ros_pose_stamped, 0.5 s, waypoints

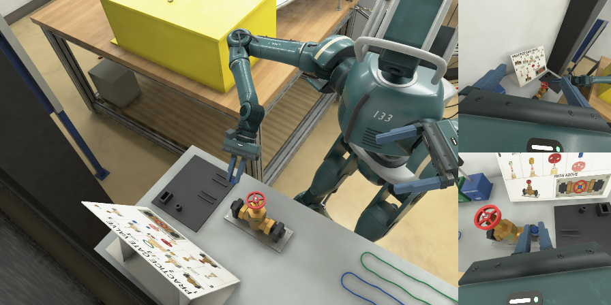R 485 -118 158, 64 45 -63, 57 -82 0, 16. L 297 224 497, 85 -46 -26, -48 -88 -4, 110. Base. Camera 716 440 1077, -23 -56 -79, -87 49 -10
right_pose: {position: {x: 0.4851, y: -0.1179, z: 0.1579}, orientation: {x: -0.860, y: -0.271, z: -0.411, w: 0.130}}
right_gripper: {position: 0.0160}
left_pose: {position: {x: 0.2972, y: 0.2237, z: 0.4974}, orientation: {x: 0.766, y: -0.208, z: 0.593, w: 0.138}}
left_gripper: {position: 0.1100}
base: {forward: 0.0000, left: 0.0000, turn_left: 0.000}

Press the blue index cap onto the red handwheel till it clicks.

right_pose: {position: {x: 0.4702, y: -0.0264, z: 0.2169}, orientation: {x: -0.858, y: -0.279, z: -0.411, w: 0.130}}
right_gripper: {position: 0.0077}
left_pose: {position: {x: 0.2973, y: 0.2239, z: 0.4973}, orientation: {x: 0.766, y: -0.208, z: 0.593, w: 0.138}}
base: {forward: -0.0001, left: 0.0000, turn_left: 0.000}
